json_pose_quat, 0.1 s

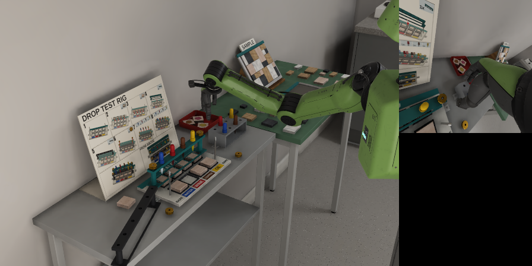R 534 -567 161, 0 0 -100, 11 -99 0, 55, tips 15 12 124, 24 82 126, 6 82 125, -10 40 66. Base. Camera 531 1111 972, 2 -88 -47, -100 -2 0
{"arm": {"position": [0.534, -0.567, 0.161], "rotation": [0.001, -0.998, -0.055, -0.002], "gripper": 0.055, "thumb": [0.015, 0.012, 0.124], "index": [0.024, 0.082, 0.126], "middle": [0.006, 0.082, 0.125], "ring": [-0.010, 0.040, 0.066]}, "base": [0.000, 0.000, 0.000]}

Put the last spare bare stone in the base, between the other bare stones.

{"arm": {"position": [0.534, -0.566, 0.161], "rotation": [0.001, -0.998, -0.056, -0.002], "ring": [-0.010, 0.041, 0.066]}, "base": [0.020, 0.001, 0.112]}
